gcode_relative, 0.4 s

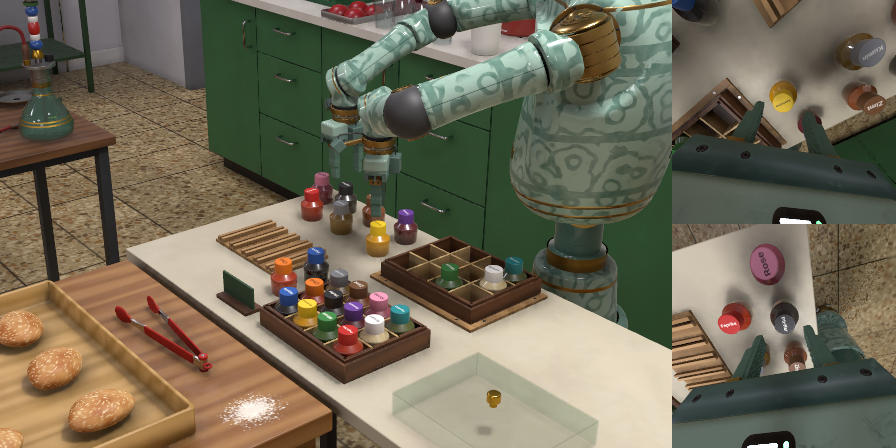R 516 -150 107, -1 0 -100, -67 -75 0, 54. L 416 51 110, 0 0 -100, 0 -100 0, 54. Base. Camera 169 1928 916, 16 -90 -41, -98 -17 0

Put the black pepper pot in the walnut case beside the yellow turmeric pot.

T2 G91 G1 X-0.1 Y1.1 Z-41.7
